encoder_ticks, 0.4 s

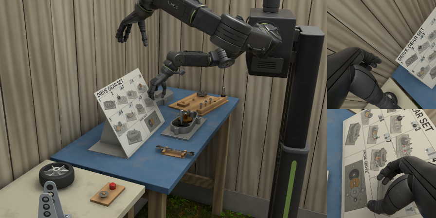R joints 34 35 -48 101 46 -60 2, 521 -100 153, 2 1 -100, 73 69 2, 40, tips 13 13 104, 20 65 105, 5 65 105, -8 34 55, -18 33 50. L joints 127 71 -105 101 103 -71 6, 511 321 504, 0 0 -100, -90 43 0, 81, tips 13 10 103, 18 -89 104, 3 -90 105, -11 -90 102, -24 -88 86. Torso joints 873. Base. Camera 133 1606 782, 19 -91 -37, -98 -21 2
2435,2452,1499,3196,2572,1367,2076,40,13,13,104,20,65,105,5,65,105,-8,34,55,-18,33,50,3495,2853,858,3195,3215,1242,2112,81,13,10,103,18,-89,104,3,-90,105,-11,-90,102,-24,-88,86,873,0,0,2048

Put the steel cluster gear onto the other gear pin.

2320,2606,1564,3270,2594,1446,2107,46,13,10,104,20,68,105,5,68,105,-8,34,55,-18,33,50,3495,2853,858,3195,3215,1242,2112,81,13,10,103,18,-89,104,3,-90,105,-11,-90,102,-24,-88,86,873,0,0,2048
